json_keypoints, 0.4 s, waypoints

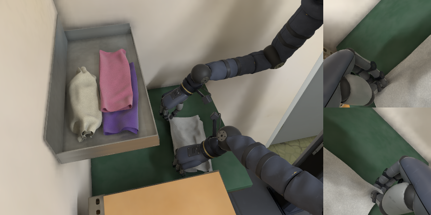R 509 -285 37, 6 0 -100, 100 3 6, 0, tips 15 46 120, 17 60 125, 3 57 125, -12 52 122, -28 54 109. L 529 -72 36, 6 -2 -100, -96 26 -6, 0, tips 16 -52 120, 25 -50 124, 3 -55 125, -13 -49 122, -28 -51 110. Camera 713 286 818, -18 -62 -76, -96 28 -1
{"right": {"points": [501.8, -285.0, 156.4, 499.0, -285.0, 36.0, 519.0, -284.4, 37.2], "thumb": [15.0, 46.3, 120.4], "index": [16.8, 59.7, 125.4], "middle": [3.3, 57.0, 124.8], "ring": [-12.4, 52.3, 121.7], "little": [-27.8, 54.2, 109.2]}, "left": {"points": [522.1, -69.6, 155.6, 519.3, -69.2, 35.3, 538.6, -74.4, 36.5], "thumb": [15.7, -51.6, 119.5], "index": [24.9, -50.0, 123.8], "middle": [3.3, -54.6, 125.4], "ring": [-13.0, -49.0, 122.0], "little": [-28.0, -51.0, 109.7]}}

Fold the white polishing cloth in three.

{"right": {"points": [513.4, -287.6, 191.0, 509.6, -287.9, 70.7, 529.5, -287.2, 71.7], "thumb": [19.1, 69.4, 108.4], "index": [19.8, 38.6, 117.4], "middle": [4.3, 48.3, 120.8], "ring": [-12.4, 51.7, 121.7], "little": [-27.7, 53.7, 109.2]}, "left": {"points": [526.3, -74.3, 189.3, 521.6, -72.1, 69.0, 540.9, -77.4, 69.8], "thumb": [19.1, -70.1, 108.2], "index": [20.0, -37.7, 117.8], "middle": [4.6, -44.3, 120.2], "ring": [-13.0, -48.9, 122.0], "little": [-27.9, -50.4, 109.7]}}
